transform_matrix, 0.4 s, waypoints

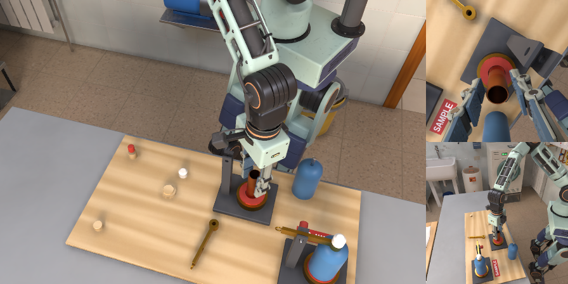R 418 214 965, -1 -1 -100, -34 -94 2, 42. Camera 820 450 1687, -46 -41 -79, -66 75 0
matrix: 0.939 -0.344 -0.008 0.418 -0.344 -0.939 -0.013 0.214 -0.003 0.015 -1.000 0.965; gripper: 0.042

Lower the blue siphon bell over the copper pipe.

matrix: 0.939 -0.344 -0.008 0.407 -0.344 -0.939 -0.013 0.221 -0.003 0.015 -1.000 1.024; gripper: 0.080
